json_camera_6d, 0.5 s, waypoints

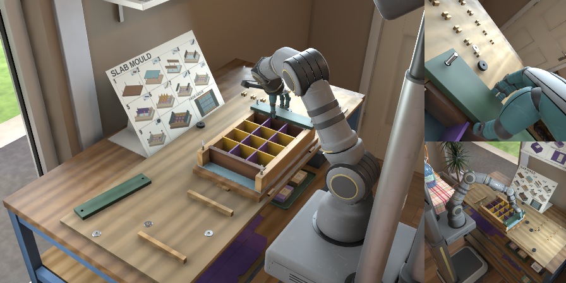R 218 -99 1538, 7 85 53, 59 -46 66, 45, tips 13 9 105, 18 67 105, 3 67 106. Base. Camera 879, -1 -83 -56
{"arm": {"position": [0.218, -0.099, 1.538], "rotation": [-0.803, -0.266, 0.534, 0.592, -0.462, 0.660], "gripper": 0.045, "thumb": [0.013, 0.009, 0.105], "index": [0.018, 0.067, 0.105], "middle": [0.003, 0.067, 0.106]}, "base": [0.000, 0.000, 0.000]}

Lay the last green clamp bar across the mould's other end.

{"arm": {"position": [0.218, -0.099, 1.538], "rotation": [-0.803, -0.266, 0.534, 0.592, -0.462, 0.660], "gripper": 0.060, "thumb": [0.013, 0.002, 0.105], "index": [0.018, 0.076, 0.105], "middle": [0.003, 0.076, 0.106]}, "base": [0.000, 0.001, 0.000]}
